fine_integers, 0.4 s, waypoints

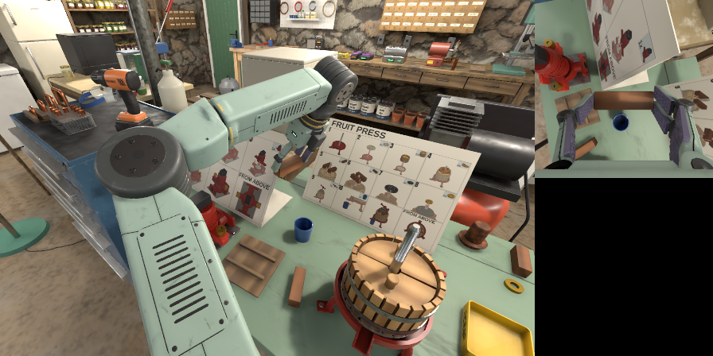R 769 188 231, 19 37 -91, 89 -45 0, 89. Base. Camera 237 33 564, 75 31 -58, 38 -92 0
76917,18775,23144,-24472,-15076,-5280,8898,0,0,0

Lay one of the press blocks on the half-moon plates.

76387,19614,33141,-25491,-13768,-5467,7981,-92,-115,17
